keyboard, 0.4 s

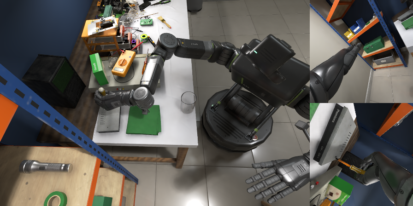R -280 645 435, -62 25 74, -75 10 -66, 14, tips 15 31 124, 20 59 125, 5 60 125, -13 59 121, -27 58 110. L 318 651 80, -39 91 -16, 84 42 34, 30, tips 56 -104 75, 27 -144 97, 5 -154 101, -18 -145 98, -39 -121 88. Camera 1530, -6 86 51, 100 7 0

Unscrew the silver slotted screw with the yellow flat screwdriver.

R> d1 w2 q23 x14
